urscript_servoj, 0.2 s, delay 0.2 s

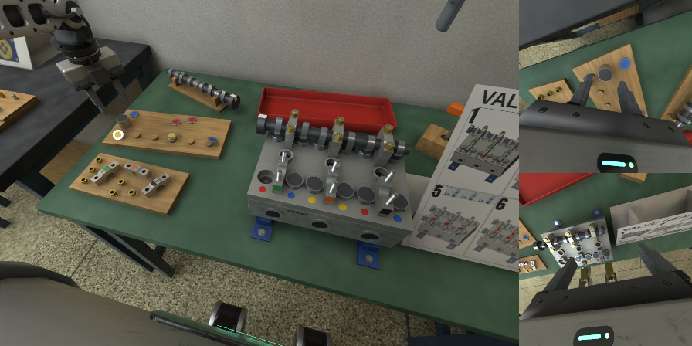R joints 128 33 -108 82 -60 99 -134, 468 -178 350, 0 0 -100, 0 -100 0, 110. L joints 98 57 -119 55 -73 75 -125, 502 506 85, 0 0 -100, 86 -51 0, 46. Torso joints 377. Base. Head 14 53. Camera 111 18 461, 58 15 -80, 25 -97 0
servoj([2.2339, 0.5796, -1.8860, 1.4278, -1.0424, 1.7195, -2.3422]) # right
rq_move(0) # right
servoj([1.7049, 0.9940, -2.0697, 0.9622, -1.2822, 1.3053, -2.1901]) # left
rq_move(148) # left
set_torso([0.377])
set_base([0.000, 0.000, 0.0000])
set_head([0.2524, 0.9314])

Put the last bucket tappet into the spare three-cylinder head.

servoj([2.2308, 0.5807, -1.8874, 1.4317, -1.0443, 1.7152, -2.3407]) # right
servoj([1.6883, 0.9830, -2.1140, 0.9568, -1.2497, 1.2502, -2.1958]) # left
set_torso([0.379])
set_base([0.000, 0.000, 0.0003])
